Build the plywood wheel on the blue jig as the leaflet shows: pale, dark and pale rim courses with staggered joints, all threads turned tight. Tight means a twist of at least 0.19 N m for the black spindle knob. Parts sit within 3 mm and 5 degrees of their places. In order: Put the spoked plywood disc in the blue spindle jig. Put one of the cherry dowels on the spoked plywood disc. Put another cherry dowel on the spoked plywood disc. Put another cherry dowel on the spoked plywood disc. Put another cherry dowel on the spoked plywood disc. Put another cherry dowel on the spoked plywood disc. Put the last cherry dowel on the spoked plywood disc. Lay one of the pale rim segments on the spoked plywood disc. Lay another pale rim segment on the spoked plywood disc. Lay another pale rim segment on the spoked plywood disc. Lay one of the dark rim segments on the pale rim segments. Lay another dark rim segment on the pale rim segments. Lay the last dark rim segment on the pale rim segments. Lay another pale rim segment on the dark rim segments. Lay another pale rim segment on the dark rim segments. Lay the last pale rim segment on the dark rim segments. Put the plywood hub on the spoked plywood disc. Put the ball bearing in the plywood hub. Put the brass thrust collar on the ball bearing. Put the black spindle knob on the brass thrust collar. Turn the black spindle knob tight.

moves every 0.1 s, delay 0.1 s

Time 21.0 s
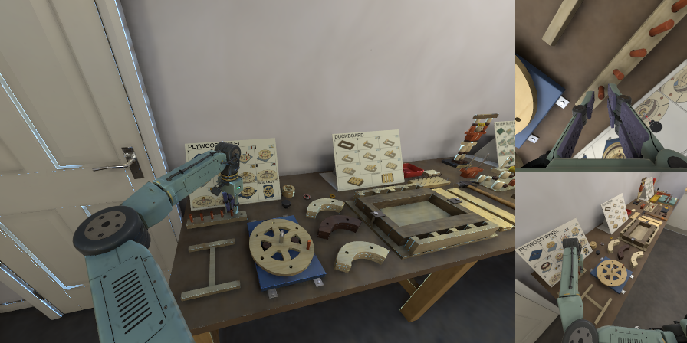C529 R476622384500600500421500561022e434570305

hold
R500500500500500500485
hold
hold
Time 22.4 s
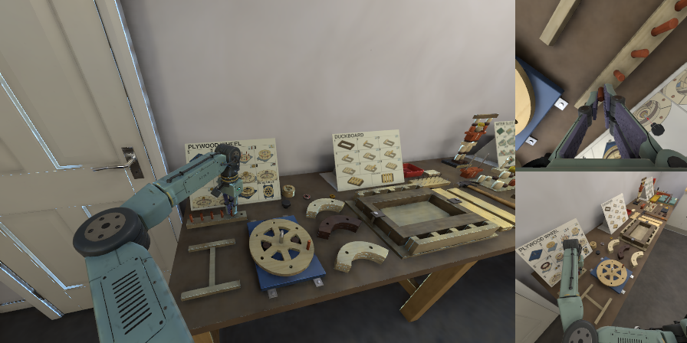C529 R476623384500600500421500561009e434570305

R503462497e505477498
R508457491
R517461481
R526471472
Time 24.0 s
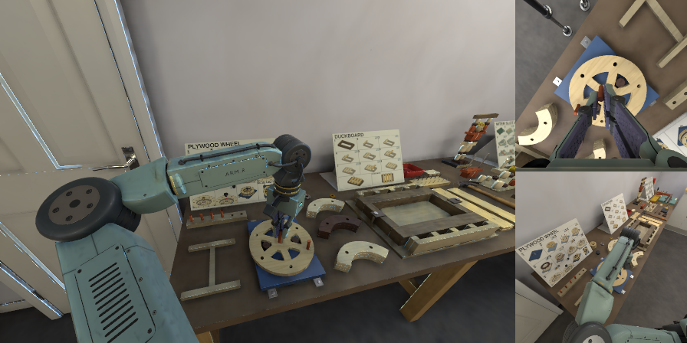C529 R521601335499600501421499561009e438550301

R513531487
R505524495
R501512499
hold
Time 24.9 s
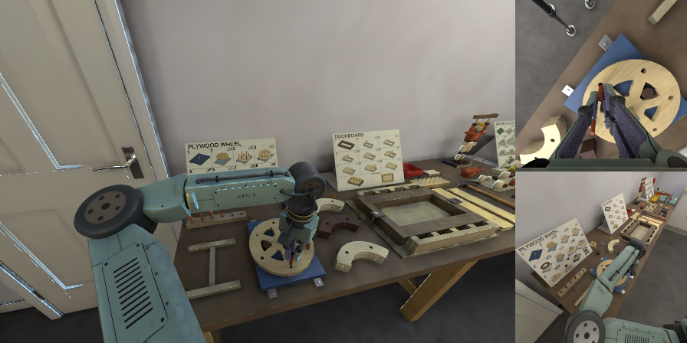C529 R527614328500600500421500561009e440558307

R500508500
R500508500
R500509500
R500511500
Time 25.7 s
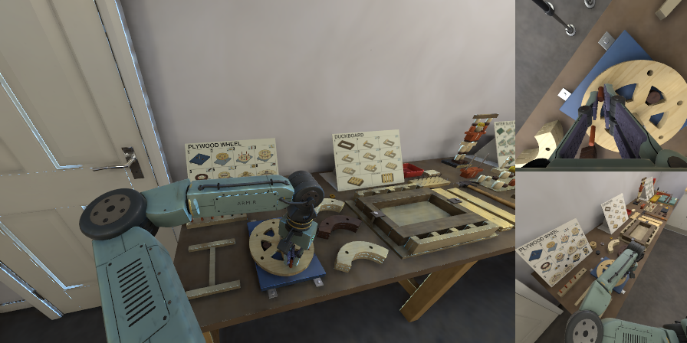C529 R528619328500600500421500561009e439561308

hold
hold
hold
R500499500
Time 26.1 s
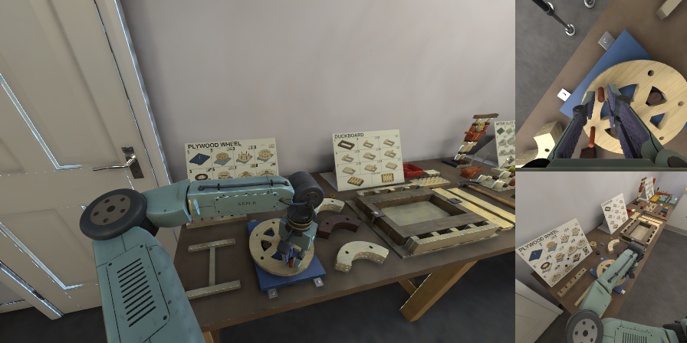C529 R528620328500600500421500561022e439561308

hold
hold
hold
R500486500e501491497
R497472502e500486494
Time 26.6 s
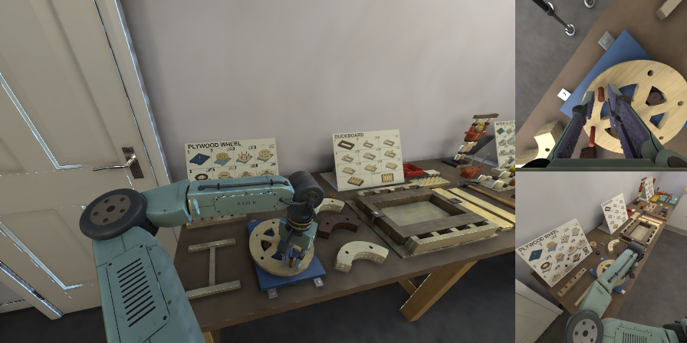C529 R528619327500600500421500561022e439561308

R485470513e493491490
R472476525e486498486
R464486533e484505486
R460494536e484509487
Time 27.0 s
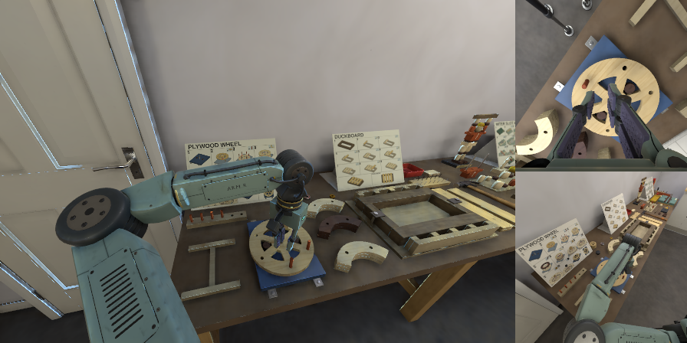C529 R517607337500600500421500561022e435558302

R459499536e486508488
R457501537
R459501537
R459501537
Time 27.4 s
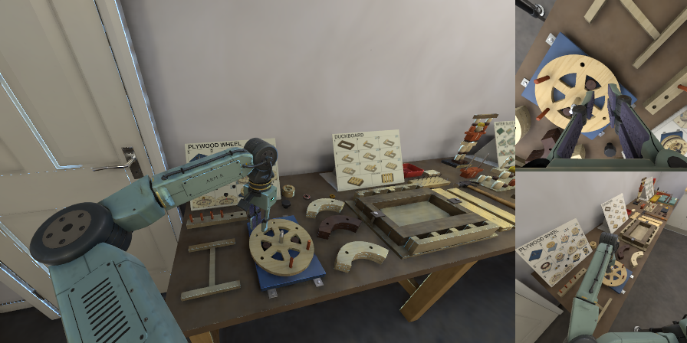C529 R499607353500600499421501561022e430563298

R458500538e496505497
R457500538e499501499
R459501537e501502502
R459502537e503504505
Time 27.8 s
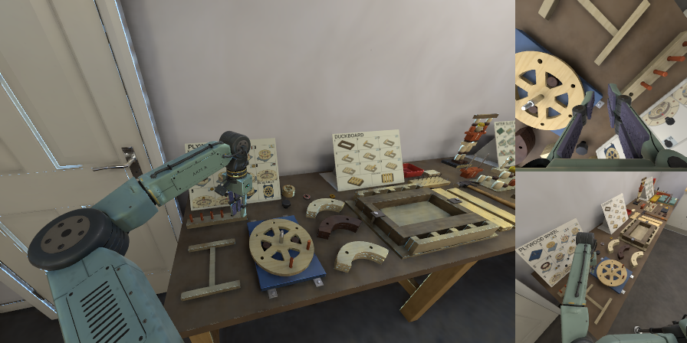C529 R483606367500600499421501561022e429564297

R461505536e505505508
R465510532e505506508
R477515521e502506504
R490517510e499508501
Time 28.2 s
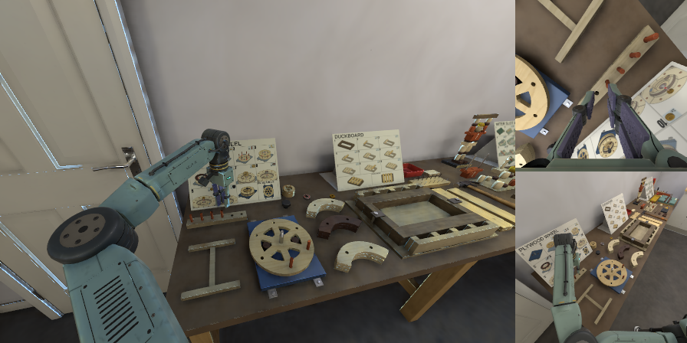C529 R467610381501600499421501561022e431567301

R497512504
hold
hold
hold
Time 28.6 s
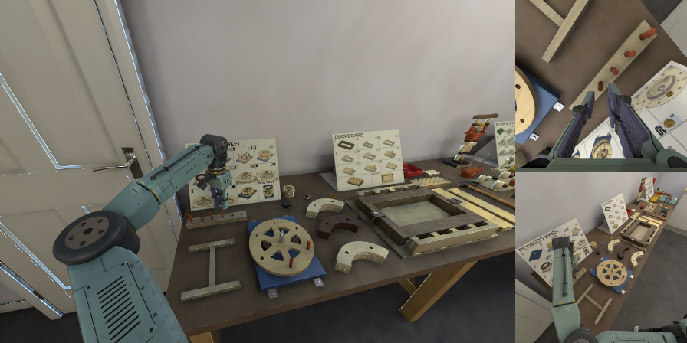C529 R466614383500600500421500561022e430569301

R501511500
R501522499
R500523499
R500516499
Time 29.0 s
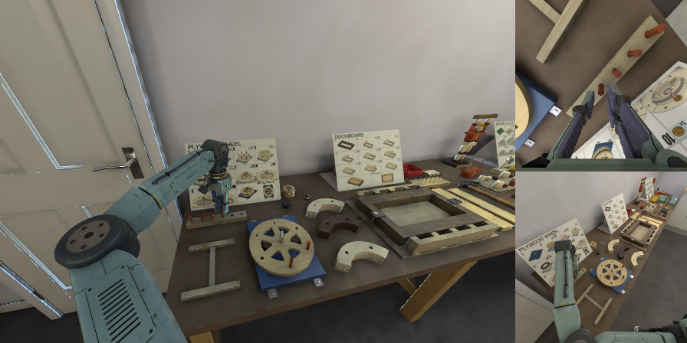C529 R466620382500600500421500561022e430572301

R500508499
hold
hold
R500500500500500500485
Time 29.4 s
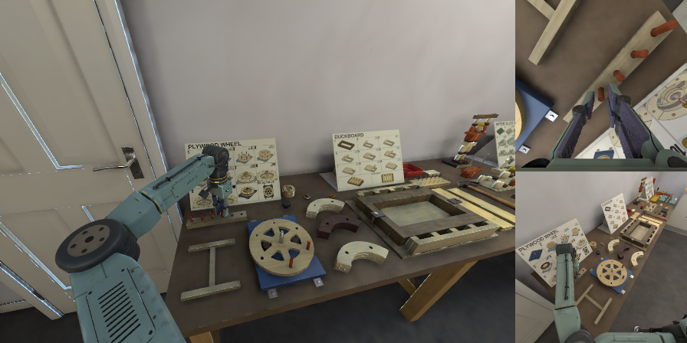C529 R466623382500600500421500561022e429574301

hold
hold
hold
hold
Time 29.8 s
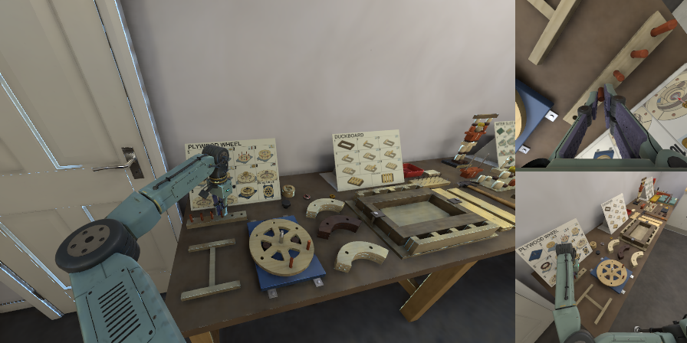C529 R466623382500600500421500561009e429574301

hold
R500500500500500500497
hold
hold
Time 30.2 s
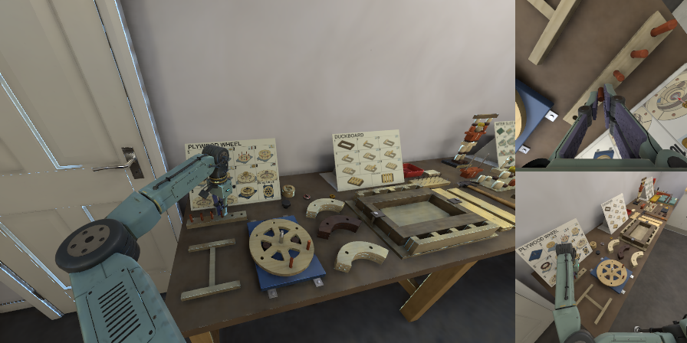C529 R466623382500600500421500561009e429574301

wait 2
R501488500
R501475500e503486500
R504463499e506478501
R510459498e508477502
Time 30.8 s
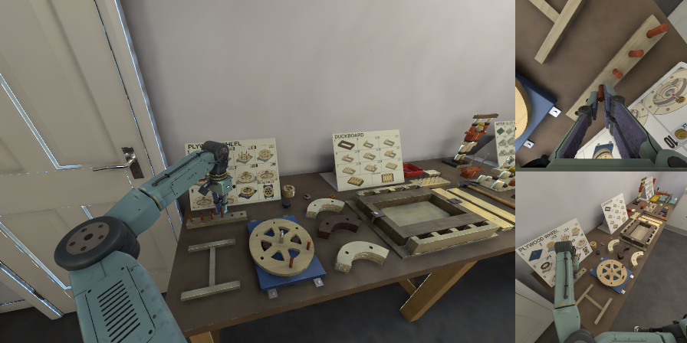C529 R466617382500600500421500561009e430571301

R524461495e511480505
R537469492e513483508
R545483489e513490510
R549493488e513493511
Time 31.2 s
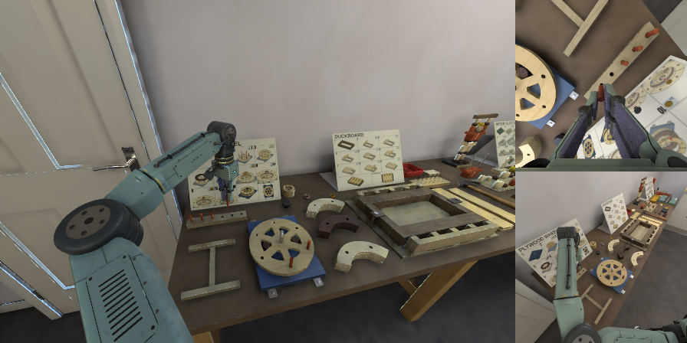C529 R476601380500600500421500561009e434562303

R552499488e515495512
R552500488e517496514
R551500488e518496514
R552499488e520496515
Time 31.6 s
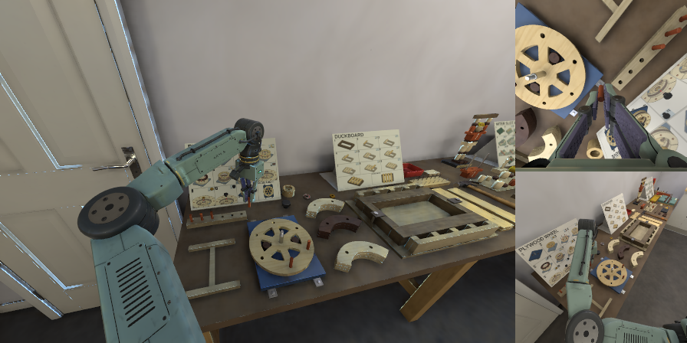C529 R501600374499600500421499561009e443559310

R551500488e523496516
R550501488e525496516
R550503488e526498516
R550507489e527500516
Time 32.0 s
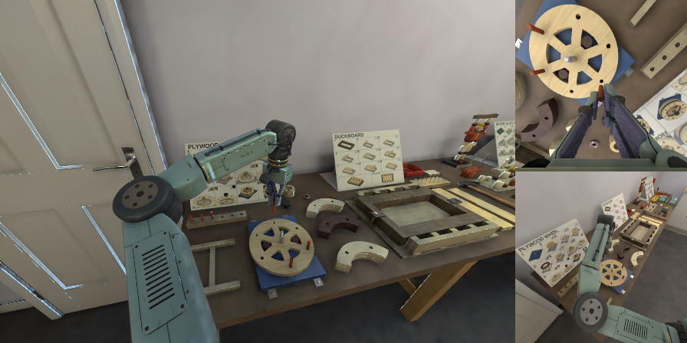C529 R523600369499600500421499561009e454558317

R542519490e522506514
R530529493e514512511
R516530496e505513507
R506523499
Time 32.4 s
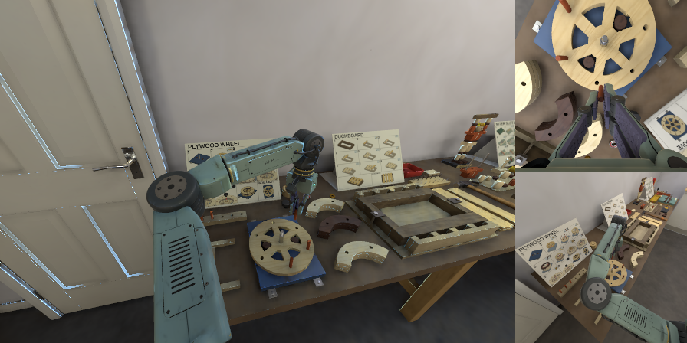C529 R539609365499600500421499561009e461561322

R501512500
hold
hold
R500500500
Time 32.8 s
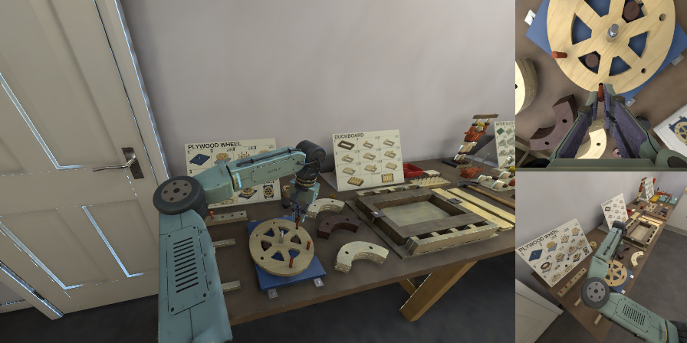C529 R540614365500600500421500561009e461563322

R500501500
R500504500
R499507500
R499508500
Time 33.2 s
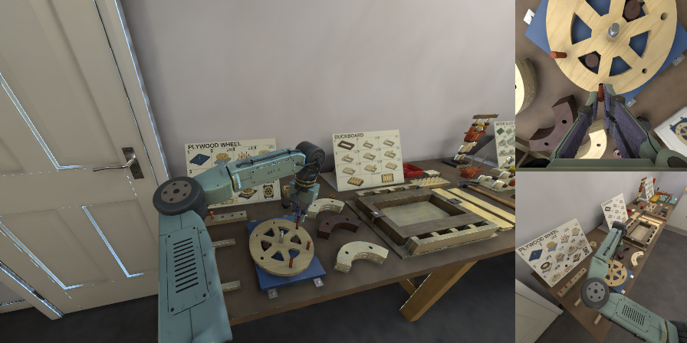C529 R540615365500600500421500561009e460564322

R500509500
R500510500
R500510500
R500506500
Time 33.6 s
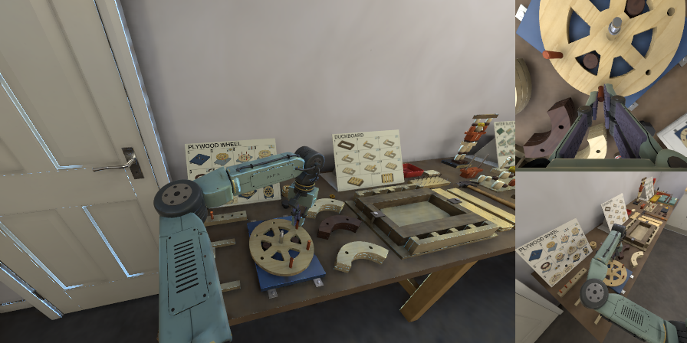C529 R539619365500600500421500561009e460566323

hold
hold
R500502500500500500513
hold
hold
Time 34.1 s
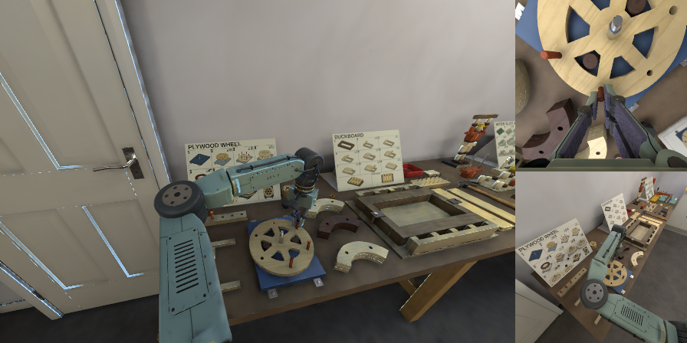C529 R540620365500600500421500561010e460566323

R500499500
hold
hold
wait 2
R500487500
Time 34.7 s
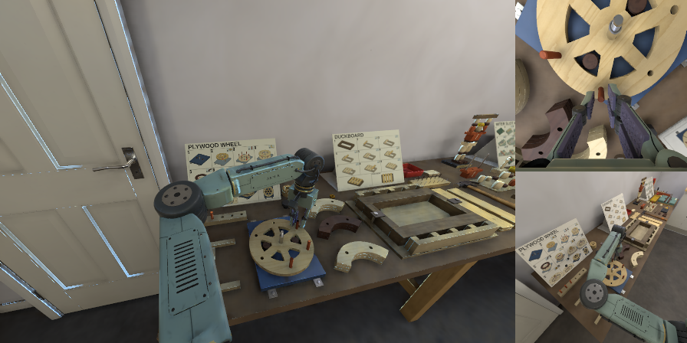C529 R540620365500600500421500561022e460567323

R497475501e500486496
R484471503e492484491
R469474505e482489487
R457484508e474496484
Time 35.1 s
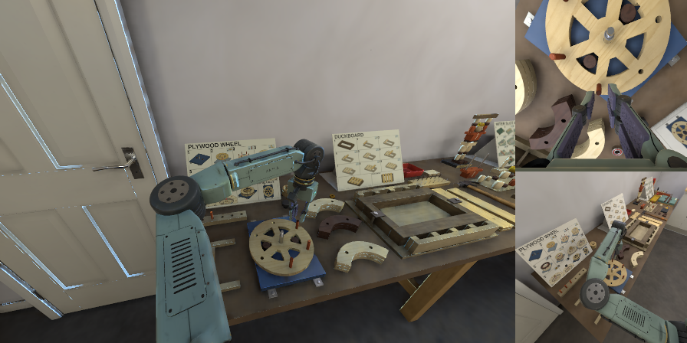C529 R537611365500600500421500561022e459562321

R452493509e472499483
R451498509e471504482
R450499510e473504482
R450501510e476504482
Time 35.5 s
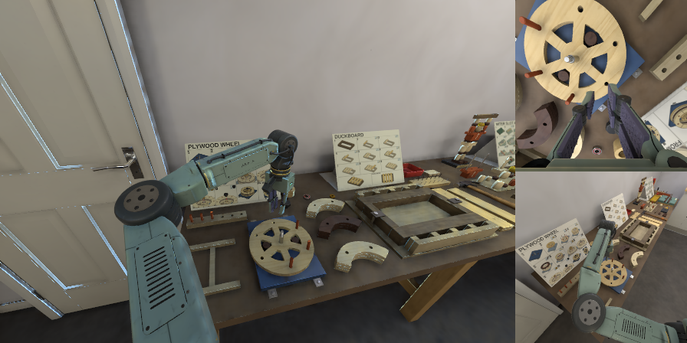C529 R517607369500600500421500561022e447561314

R450501509e478505483
R451500509e480504483
R451499510e482502483
R449500509e484504485
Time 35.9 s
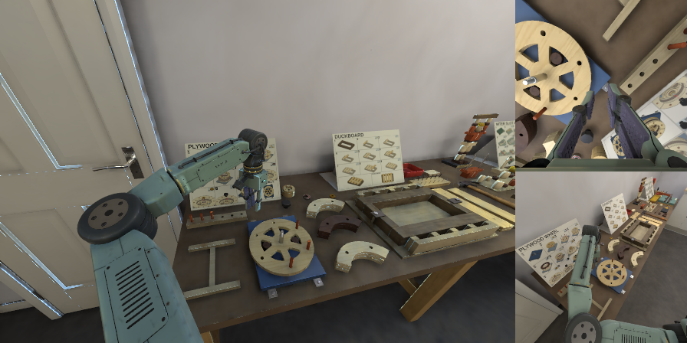C529 R493607374500600500421500561022e435564304

R450501509e486504486
R450501510e488502487
R451501509e490504490
R454505508e490505489
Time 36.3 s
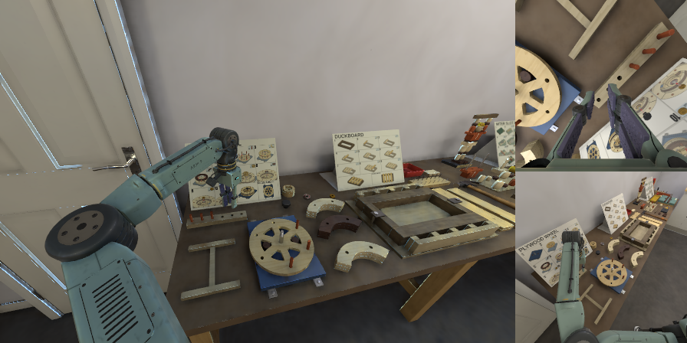C529 R471607378500600500421500561022e430565299

R460511508e492505491
R475515505
R490516502
R498510501
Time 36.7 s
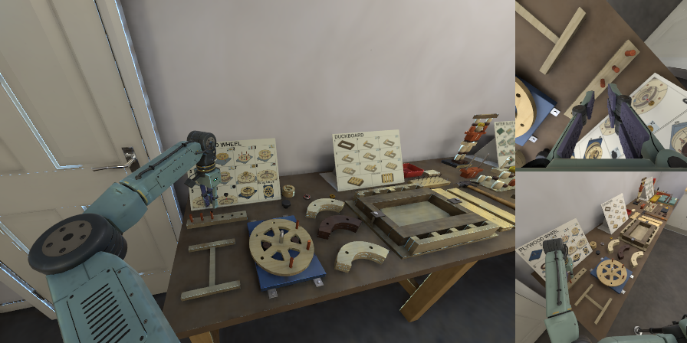C529 R457611380500600500421500561022e427568297

hold
hold
hold
hold
R500512499
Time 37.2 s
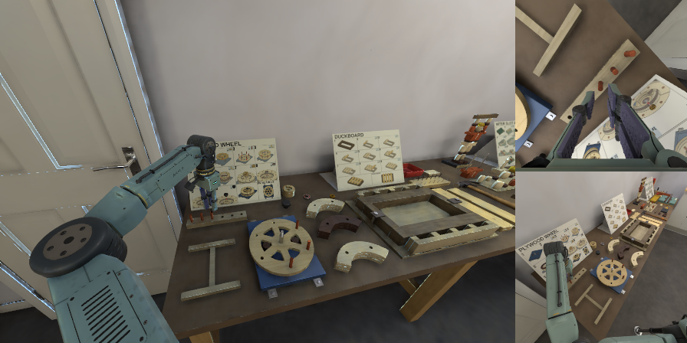C529 R456613380500600500421500561022e427569297

R500523499
R500524499
R500516500
R500508500
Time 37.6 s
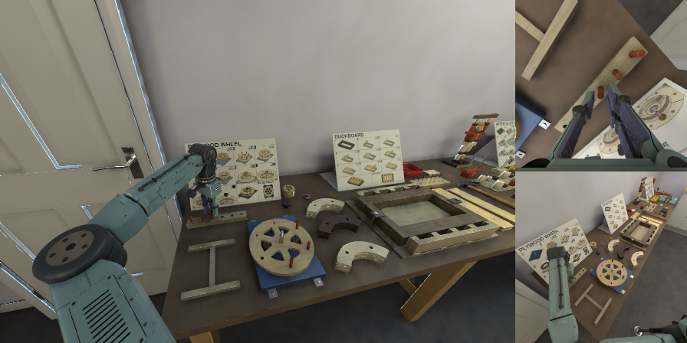C529 R456621380500600500421500561022e426573296

hold
hold
R500500500500500500485
hold
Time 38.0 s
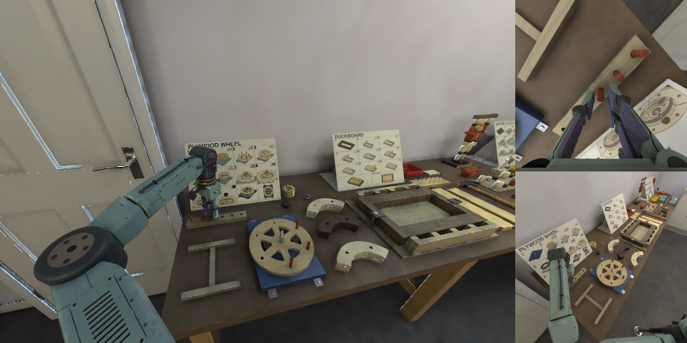C529 R456623380500600500421500561022e425574296

hold
hold
hold
hold
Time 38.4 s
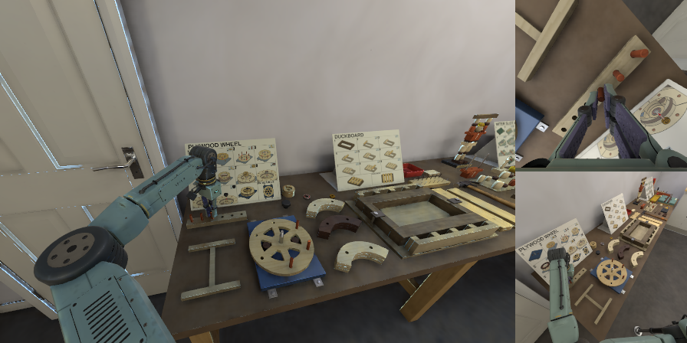C529 R456623380500600500421500561009e425574296

R500499500500500500497
hold
R500500500
hold
